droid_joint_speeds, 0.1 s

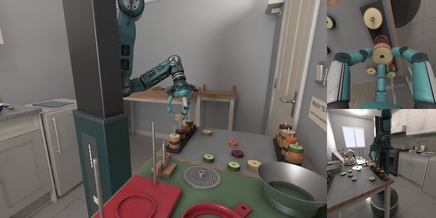R joints 39 -15 135 -42 -108 -114, 191 -181 1004, 1 0 -100, 53 85 0, 41, tips 0 -30 152, 28 16 152, -21 12 150. Torso joints 840. Base. Camera -469 -625 1231, 75 62 -25, 64 -77 -2

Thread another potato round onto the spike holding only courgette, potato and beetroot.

[0.00, -0.01, 0.01, 0.00, 0.00, 0.00, 0.82, 0.000, 0.000, 0.000, 0.010, -0.010, -0.005, 0.000, 0.000, 0.000, 0.000, 0.000, 0.000, 0.00]
